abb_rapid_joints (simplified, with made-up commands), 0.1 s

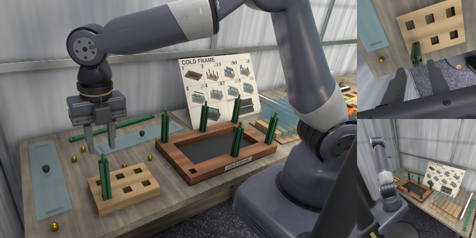R joints -60 40 66 0 73 61, 321 459 188, 0 0 -100, -2 -100 0, 35. Torso joints 535. Base. Camera -154 569 504, 74 -49 -46, -53 -85 6
MoveAbsJ [-60.3,40.4,66.2,0.0,73.3,61.2], v10, fine, tool0;
g_MoveTo 35.5;
Set_torso [534.6];
Set_base [0.0,0.0,0.0];

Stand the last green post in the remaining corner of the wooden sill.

MoveAbsJ [-60.4,40.8,66.7,0.0,72.4,61.3], v20, fine, tool0;
Set_base [0.0,0.1,0.0];
